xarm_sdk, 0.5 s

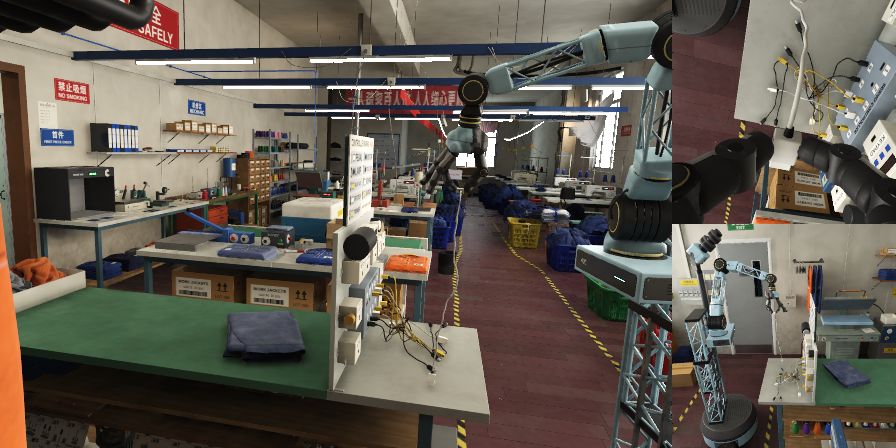R 571 -20 607, 1 -26 -97, 100 2 0, 17, tips 0 -20 176, 30 95 176, 0 21 177, -30 107 171. Base. Camera 876 1412 702, 4 -99 -15, -100 -5 3
arm.set_servo_cartesian([571.2, -20.4, 606.8, 179.7, 15.0, 90.9])
arm.set_gripper_position(95)
arm.move_thumb(0.0, -19.9, 175.5)
arm.move_index(30.3, 94.6, 176.1)
arm.move_middle(0.0, 20.5, 176.9)
arm.move_ring(-30.3, 106.7, 171.2)
base.move(0.0, 0.0, 0.0)

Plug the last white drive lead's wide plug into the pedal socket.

arm.set_servo_cartesian([532.4, -42.7, 612.9, 179.6, 7.8, 89.8])
arm.set_gripper_position(10)
arm.move_thumb(0.0, -10.5, 172.5)
arm.move_index(30.3, 93.7, 176.1)
arm.move_middle(0.0, 6.6, 171.4)
arm.move_ring(-30.3, 107.7, 170.2)
base.move(-0.2, 0.0, 0.0)
